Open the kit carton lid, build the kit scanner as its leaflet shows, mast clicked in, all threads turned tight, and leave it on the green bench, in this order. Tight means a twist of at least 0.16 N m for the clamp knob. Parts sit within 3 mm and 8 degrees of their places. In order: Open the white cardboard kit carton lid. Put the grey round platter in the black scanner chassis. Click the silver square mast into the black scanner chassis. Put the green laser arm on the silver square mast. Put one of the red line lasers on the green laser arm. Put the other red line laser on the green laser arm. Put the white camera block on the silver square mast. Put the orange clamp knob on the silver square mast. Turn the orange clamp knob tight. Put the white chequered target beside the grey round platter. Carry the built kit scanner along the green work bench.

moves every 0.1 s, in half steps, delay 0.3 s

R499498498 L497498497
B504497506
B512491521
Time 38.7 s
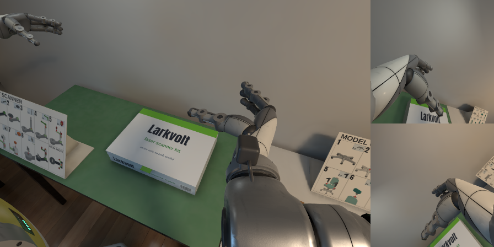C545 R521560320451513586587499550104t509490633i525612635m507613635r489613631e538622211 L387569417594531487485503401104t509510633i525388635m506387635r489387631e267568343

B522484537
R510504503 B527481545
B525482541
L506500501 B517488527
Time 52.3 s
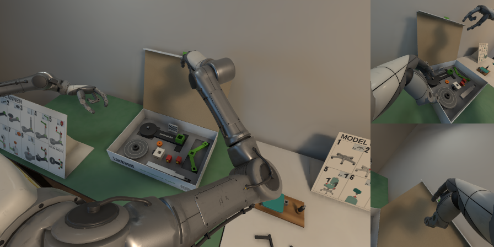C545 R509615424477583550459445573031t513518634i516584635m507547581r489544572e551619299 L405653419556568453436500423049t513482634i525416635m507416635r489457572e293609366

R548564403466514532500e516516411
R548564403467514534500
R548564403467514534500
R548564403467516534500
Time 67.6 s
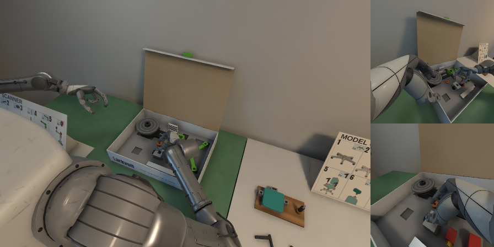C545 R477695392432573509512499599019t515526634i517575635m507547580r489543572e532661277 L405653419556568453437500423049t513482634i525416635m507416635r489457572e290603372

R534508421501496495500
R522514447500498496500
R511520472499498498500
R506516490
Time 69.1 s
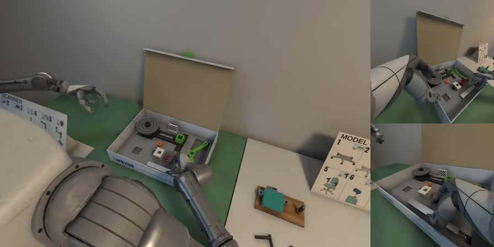C545 R487700369436577507508498600019t514526634i517576635m506547580r489544571e541652255 L405653419556568453437500423049t513482634i525416635m507416635r489457572e290603372

R501534497
R499530498
R501528497
R501522497
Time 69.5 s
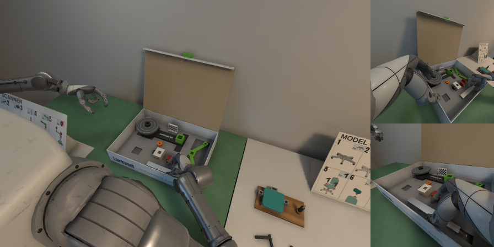C545 R487704369436576507508498600019t514526634i517576635m506547580r489544571e540653256 L405653419556568453437500423049t513482634i525416635m507416635r489457572e290603372

R501512497
Rt500502500i499500500
Rt501505500i500496500
R501506497502500499500t501508500i499493500
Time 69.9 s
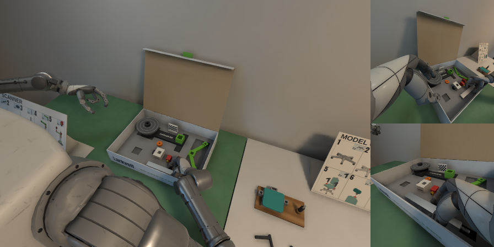C545 R487709369436576507508498600020t514526634i517576635m506547580r489544571e539654256 L405653419556568454437500423049t513482634i525416635m507416635r489457572e290603372

Rt501511500i500490500
Rt500503499i500498499
Rt501512496i502490496m500500497r500500498
Rt502521492i504479492r500500497
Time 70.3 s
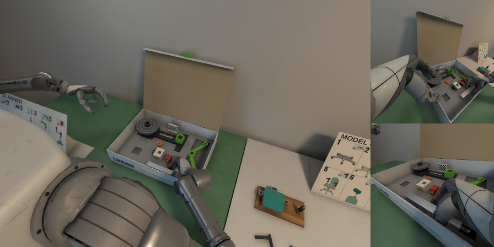C545 R487709368436576507508498600016t515527634i516572636m506547580r489544571e539654256 L405653419556568453437500423049t513482634i525416635m507416635r489457572e290603372

Rt503529489i504473489m500500496r500500497
R499502498t503527490m500500497r500500497
R499490498t503528490i505473490m500500497r500500497
R500472500502498499500t503528490m500500497r500500497
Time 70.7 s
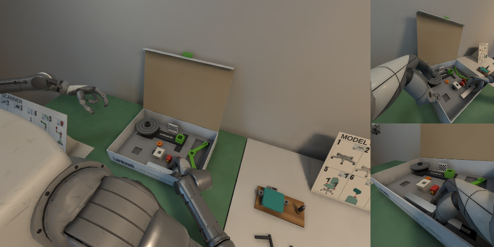C545 R487709369436576507508498600010t516532633i517569634m506547578r489544569e539654256 L405653419556568453437500423049t513482634i525416635m507416635r489457572e290603372

R500450504503494493500t503528489i505473489m500500497r500500497
R502432511508490486500t502527489i504472488m500500497r500501497
R503412524515480475500t503527490m500500497r500501497
R506396538520470463500t503526490m500500497r500501497
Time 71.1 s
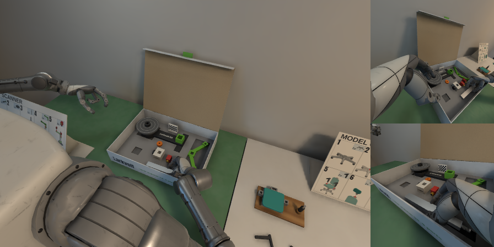C545 R487706369437577507508497600009t516534633i518570635m507547574r489544565e540653256 L405653419556568453437500423049t513482634i525416635m507416635r489457572e290603372

R509390546520466455500t503526490m500500497r500501498
R508394549522464454500t503526490m500501498
R505420548523464453500t503526490m500501498r500502499
R506450545524464451500t503526490m500501499
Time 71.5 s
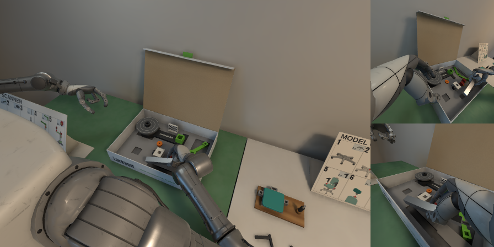C545 R489687376455589508489486598008t516534633i518569635m507547570r489545561e549646267 L405653419556568454437500423049t513482634i525416635m507416635r489457572e290603372

R506474545525464452500t503526490
R509490546525464452500t503526490
R509498546524464451500t503526490
R508498544524464451500t503526490
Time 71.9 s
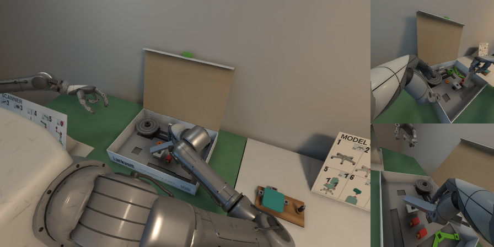C545 R492673387486598516457480588009t516534633i518569635m507548568r489547560e556637284 L405653419556568453436500423049t513482634i525416635m507416635r489457572e290603372

R508494544523464453500t503526490
R508490544523464453500t503526490
R510482543525466452500t503526490
R508476542525466452500t503526490
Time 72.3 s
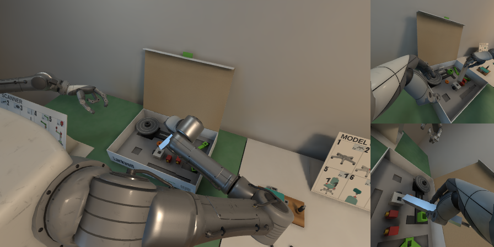C545 R495672398515593534429487569009t516534633i518569635m507548568r489547560e558632296 L405653419556568453437500423049t513482634i525416635m507416635r489457572e290603372

R511476538523468456500t503526490
R511482533519472461500t504526490
R509496523514480473500t504526490
R504506511508488486500t504526490
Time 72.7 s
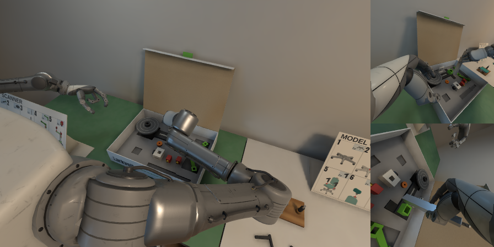C545 R497668409534575556412505547009t516534633i518569635m507548568r489547560e559626305 L405653419556568453437500423049t513482634i525416635m507416635r489457572e290603372

R503508501t504526490
Rt504526490
R500498496500500500500t504526490
hold
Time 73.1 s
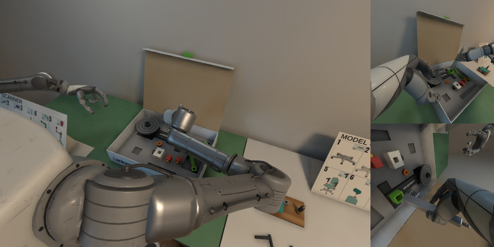C545 R499668414539564567408518536009t516534633i518569635m507548568r489547560e558624307 L405653419556568453437500423049t513482634i525416635m507416635r489457572e290603372

hold
R501502497499502498500
R501506497501504497500
R501508497501504497500
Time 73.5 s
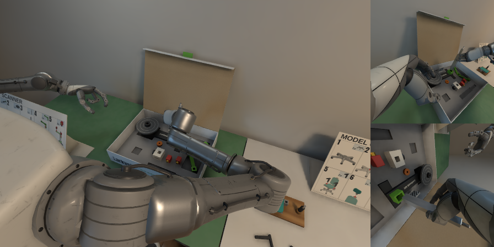C545 R499668414539564567408518536009t516534633i518569635m507548568r489547560e558624307 L405653419556568453437500423049t513482634i525416635m507416635r489457572e290603372

R501510497498502497500
R499510498498502497500
R499508498500504496500
R500508496
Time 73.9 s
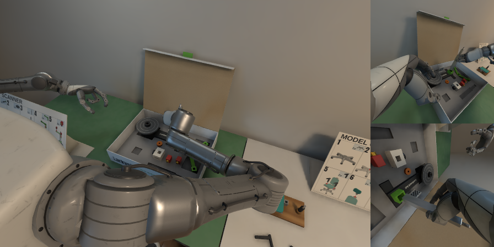C545 R499669414541563565410520538009t516534633i518569635m507548568r489547560e557626308 L405653419556568453437500423049t513482634i525416635m507416635r489457572e290603372

R500508496
R501508497
R501508497
R501508497
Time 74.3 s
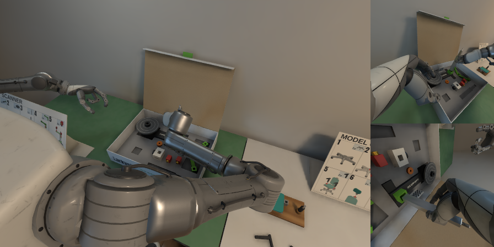C545 R499672414544563564411522539009t516534633i518569635m507548568r489547560e556628308 L405653419556568453437500423049t513482634i525416635m507416635r489457572e290603372

R501510497
R501510497
R501508497
R501508497
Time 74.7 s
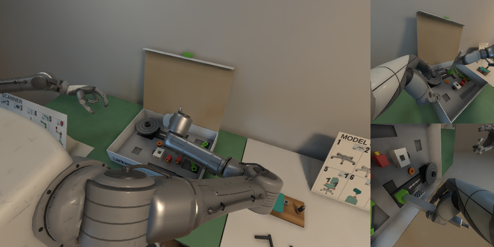C545 R499674414544563564411522539009t516534633i518569635m507548568r489547560e555629308 L405653419556568453437500423049t513482634i525416635m507416635r489457572e290603372

R500508496
R500508496500500500500
R501508497
R503508498
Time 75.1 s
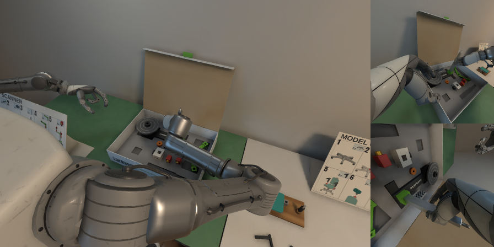C545 R499677414544563564411522539009t516534633i518569635m507548568r489547560e554631307 L405653419556568453437500423049t513482634i525416635m507416635r489457572e290603372

R502508496
R501508497
R501508497
R501508497
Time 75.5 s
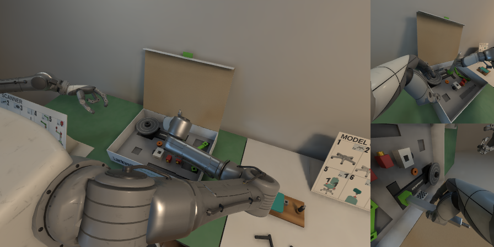C545 R499679414544563564411523539009t516534633i518569635m507548568r489547560e554632307 L405653419556568453437500423049t513482634i525416635m507416635r489457572e290603372

R500510496
R501514497
R503516498
R503518498t506527489i504473489
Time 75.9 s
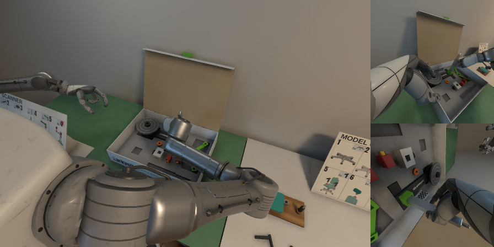C545 R499680414544563564411522539009t516534633i518569634m507548568r489547560e553633306 L405653419556568454437500423049t513482634i525416635m507416635r489457572e290603372

hold
R505510497
R505506497t507528489i504475490
R505502497
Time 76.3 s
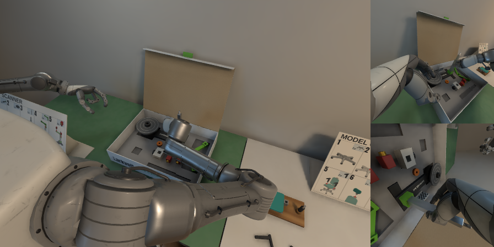C545 R498681414544562565411522539009t516533633i517568634m507548568r489547560e553634306 L405653419556568454437500423049t513482634i525416635m507416635r489457572e290603372

R503498498
hold
hold
Rt505521493i503481493
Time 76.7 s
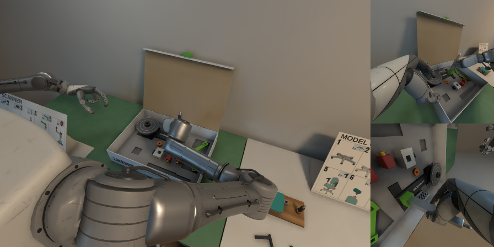C545 R499681414544563564411522539009t516533633i517568634m507548568r489547560e553633306 L405653419556568453437500423049t513482634i525416635m507416635r489457572e290603372

Rt502507498i501493498
Rt500499500i500501500
hold
Rt500499500
Ri501500500
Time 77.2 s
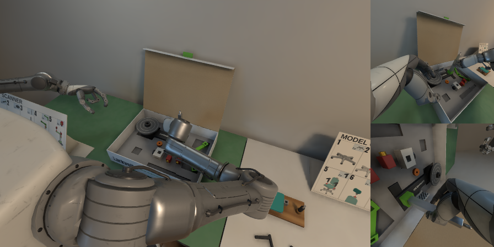C545 R499681414544563564411522539011t516532633i516570634m507548568r489547560e553633306 L405653419556568453437500423049t513482634i525416635m507416635r489457572e290603372

Rt499497500i500502500
hold
R500496496
R494488485t500498500i500501500m500499502r500499502
R486478476t500498501i500501501m500499506r500498505
R482472469t500498501i500502501m500498508r500499506
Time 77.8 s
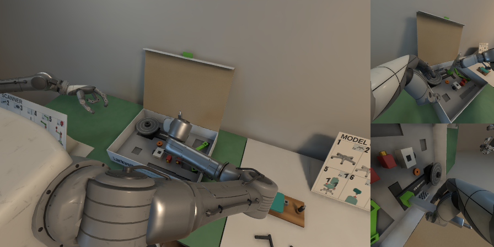C545 R499681414544563564411523539015t515529633i516572634m507548568r489547560e553633306 L405653419556568453437500423049t513482634i525416635m507416635r489457572e290603372

R482470469m500499508r500499506
R484474473t500499500i500501500m500500505r500499505
R488480479m500501504r500498504
R495488487r500499503
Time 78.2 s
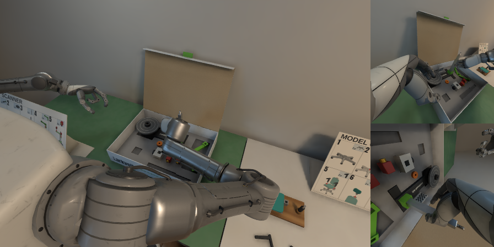C545 R496676409544563564411522539018t515527634i516575635m507546574r489545566e554632305 L405653419556568453436500423049t513482634i525416635m507416635r489457572e290603372

hold
Rm500500501
hold
hold
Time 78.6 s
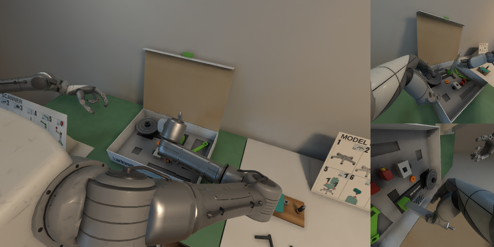C545 R493673406544563564411523539019t515526634i516576635m507547579r489543571e555632304 L405653419556568453437500423049t513482634i525416635m507416635r489457572e290603372

Rt499496501i500506501m500500505
Rt497485502i500515502m499504522
Rt496473501i503527501m498526545
Rt495470499i507529499m497556548
Rt497479497i506521497m501555529
Ri506510498m502540509
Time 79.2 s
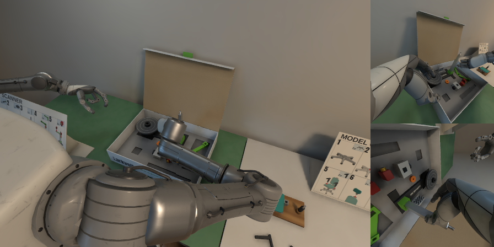C545 R493673406544563564411523539034t513516636i517587637m506548595r489544571e555632304 L405653419556568453437500423049t513482634i525416635m507416635r489457572e290603372

Rm502518500
Ri502500500
Rt501504501i501497501m501497500
R500502496499506503500t501507500i500494500m500492500
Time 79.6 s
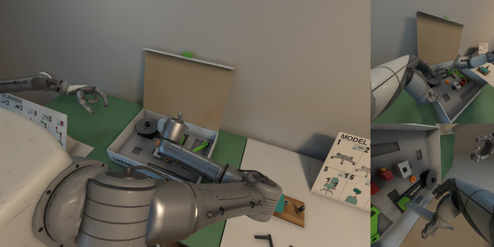C545 R493673406544563564411523539104t509491633i524613635m506608635r489544571e555632304 L405653419556568453437500423049t513482634i525416635m507416635r489457572e290603372

R498504489499516505500t502510500i500491500m500489500
R499508482495530508500t502510500i500490500m500489500e478530502
R498510478493542511500t502510500i500490500m500489500
R496514474492552514500t502510500i500490500m500489500
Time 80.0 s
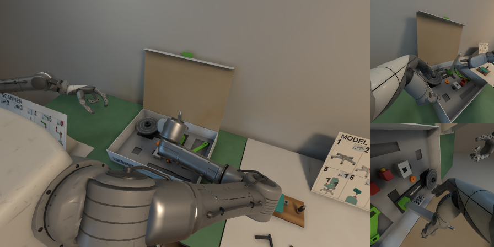C545 R493673406545564562412522542094t510496634i525607636m507606635r489544571e553634304 L405653419556568453437500423049t513482634i525416635m507416635r489457572e290603372

R498518469491560517500t502511500i500490500m500489500
R500518469491564517500t502511500i500490500m500489500
R501518471491564517500t502511500i500489500m500489500
R505518474494564517500t502510501i500489500m500489500
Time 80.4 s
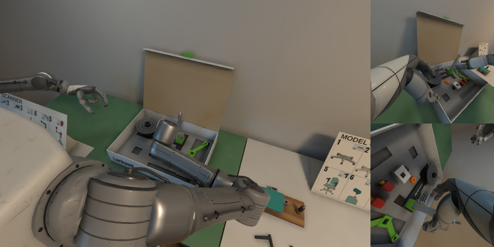C545 R493677400556572541428517568068t512509634i525594635m507592635r489544571e544645304 L405653419556568453437500423049t513482634i525416635m507416635r489457572e290603372

R512520477497564518500t501509501i500489500m500490500
R518520483501566518500t501508500i500495500m500495500
R521518485504566519500t500503500i500495500m500496500e448534499
R521518485506564518500t500500499i500499500m500499500
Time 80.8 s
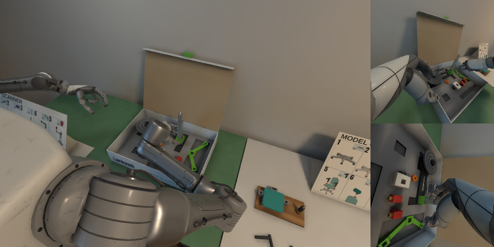C545 R494681394557582510465514593041t514522634i525580635m507578635r489544571e531656303 L405653419556568453437500423049t513482634i525416635m507416635r489457572e290603372

R521520485508564516500t500507498i500495499m500496499r500500499
R524520486509564515500t500501500i500499500m500499500r500500501
R526520485511564514500t500503500i500498500m500498500r500499500
R527520486514564512500t501513497i499492499m500493498r500500498
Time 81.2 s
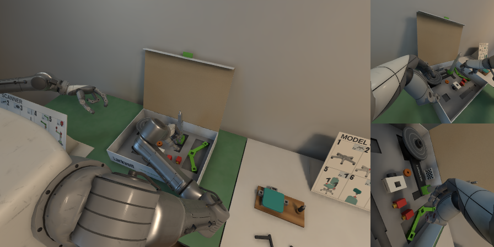C545 R498686390543589487510509599031t515527634i525575635m507573635r489544571e520664302 L405653419556568453437500423049t513482634i525416635m507416635r489457572e290603372

R529520490518564510500t499500500i500499500m501500500r500500499e459518494
R534520494519564508500t499496501m500503501r500500501
R538522498519564505500
R539522500518564503500r500500501
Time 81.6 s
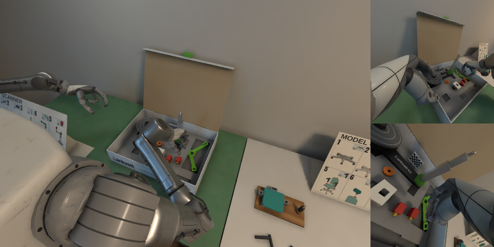C545 R502691387524595479555504584016t516536632i525569635m507568634r489543570e509669299 L405653419556568453437500423049t513482634i525416635m507416635r489457572e290603372

R539520500520562502500
R537518499520558502500e468502512
R532518499517552501500e476500514
R523522500512536500500
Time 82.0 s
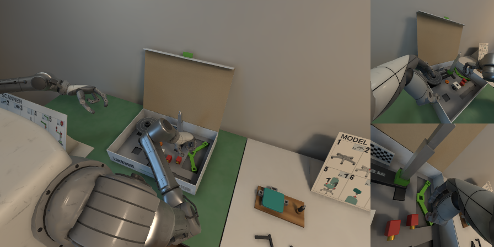C545 R510696387510598485587499549027t515529634i525572635m507572636r489543571e500672300 L405653419556568453437500423049t513482634i525416635m507416635r489457572e290603372

R513524499506520499500
R505514497
hold
hold
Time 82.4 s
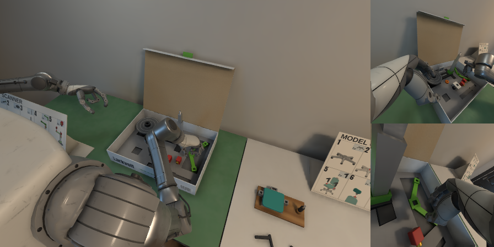C545 R515701388505600493598496517027t515529634i525572635m507572636r489543571e496672301 L405653419556568453437500423049t513482634i525416635m507416635r489457572e290603372

hold
R502514499
R502530499501500502500
R502534499
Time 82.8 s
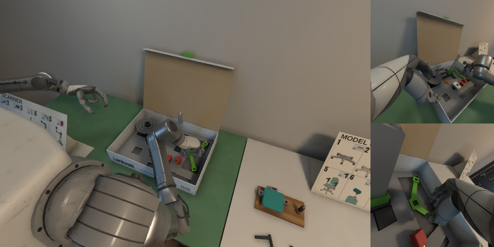C545 R515702388505600493599496516027t515529634i525572635m507572636r489543571e495672301 L405653419556568453437500423049t513482634i525416635m507416635r489457572e290603372

R502530499
R501526497502500499500
R501520497
R501512497
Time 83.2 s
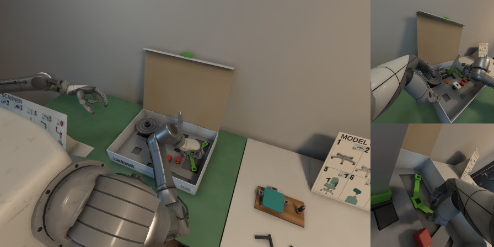C545 R516708388505600493599496516027t515529634i525572635m507572636r489543571e495672300 L405653419556568453437500423049t513482634i525416635m507416635r489457572e290603372

Rt500502500i500499500m500498500
Rt501505500i500495500m500494500
Rt501508500i500492500m500491500
Rt502510500i500490500m500494500
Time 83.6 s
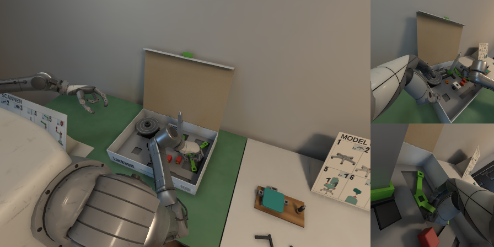C545 R516711388505600494599496516027t515529634i525572635m507572636r489543571e494673299 L405653419556568453437500423049t513482634i525416635m507416635r489457572e290603372

Rt501506500i500495500m500494500
Ri500501500m500500499
Rt501510497i499495498m500495497r500500499
Rt502519493i498490496m500491495r500500497
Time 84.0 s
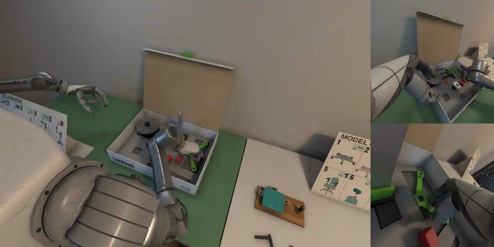C545 R515711388505600494599496516016t516534635i526565636m507566636r489543571e494673299 L405653419556568453437500423049t513482634i525416635m507416635r489457572e290603372

R501502497t503525490i498486495m499487494
R501488497t502524491r500500497
R502472499500498500500t502523492r500500497
R503450501500492500500t502523492r500500497
R503430505500484500500t502523491r500500497e525492511
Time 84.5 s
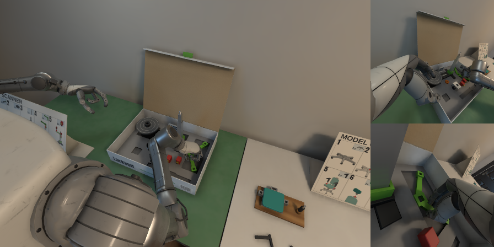C545 R515711388505600494599496516012t516536634i526565635m507565635r489543569e494673299 L405653419556568453437500423049t513482634i525416635m507416635r489457572e290603372

R506410515500470500500t502524491i498488496r500501497e543486514
R509394523500454500500t502524491r500501497e555480518
R511386526500448500500t502523491r500501497e561476524
R509382527500446500500t502523491m500488495e562470530
